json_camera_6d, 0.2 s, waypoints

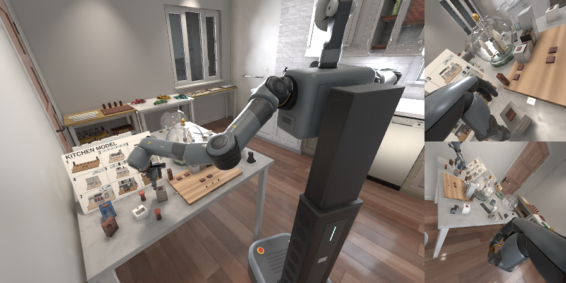R 562 -290 1217, 5 89 46, -98 -4 18, 1, tips 17 34 124, 25 59 124, 6 45 64, -14 43 56. L -274 193 866, 3 89 45, 11 45 -89, 68, tips 17 -4 124, 27 -89 125, 6 -89 124, -13 -40 67. Base. Camera 1524, -5 -89 -45
{"right": {"position": [0.562, -0.290, 1.217], "rotation": [-0.175, 0.459, -0.871, -0.983, -0.039, 0.178], "gripper": 0.001, "thumb": [0.017, 0.034, 0.124], "index": [0.025, 0.059, 0.124], "middle": [0.006, 0.045, 0.064], "ring": [-0.014, 0.043, 0.056]}, "left": {"position": [-0.274, 0.193, 0.866], "rotation": [0.994, -0.073, 0.083, 0.107, 0.449, -0.887], "gripper": 0.068, "thumb": [0.017, -0.004, 0.124], "index": [0.027, -0.089, 0.125], "middle": [0.006, -0.089, 0.124], "ring": [-0.013, -0.040, 0.067]}, "base": [0.000, 0.000, 0.000]}

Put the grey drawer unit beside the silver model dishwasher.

{"right": {"position": [0.563, -0.290, 1.216], "rotation": [-0.170, 0.459, -0.872, -0.984, -0.037, 0.173], "gripper": 0.000, "thumb": [0.019, 0.042, 0.122], "index": [0.024, 0.053, 0.122], "middle": [0.006, 0.045, 0.064], "ring": [-0.013, 0.043, 0.057]}, "left": {"position": [-0.264, 0.205, 0.871], "rotation": [0.951, -0.164, 0.261, 0.307, 0.427, -0.850], "gripper": 0.069, "thumb": [0.016, -0.004, 0.124], "index": [0.027, -0.089, 0.125], "middle": [0.006, -0.089, 0.124], "ring": [-0.013, -0.041, 0.067]}, "base": [0.000, 0.000, 0.000]}
